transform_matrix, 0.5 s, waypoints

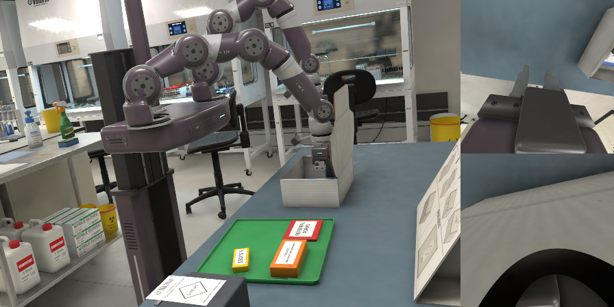R 464 74 15, -1 0 -100, 1 -100 0, 94. L 390 301 134, 1 0 -100, 1 -100 0, 34. Base. Camera 803 -1218 461, -43 87 -23, 90 41 -14
right matrix: 1.000 0.013 -0.011 0.464 0.013 -1.000 -0.001 0.074 -0.011 0.001 -1.000 0.015; gripper: 0.094
left matrix: 1.000 0.011 0.005 0.390 0.011 -1.000 0.003 0.301 0.005 -0.003 -1.000 0.134; gripper: 0.034
base: 0.000 0.000 0.000

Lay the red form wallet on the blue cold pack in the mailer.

right matrix: 1.000 -0.001 -0.011 0.459 -0.001 -1.000 -0.003 0.071 -0.011 0.003 -1.000 0.088
left matrix: 1.000 0.011 0.006 0.390 0.011 -1.000 0.003 0.301 0.006 -0.002 -1.000 0.134
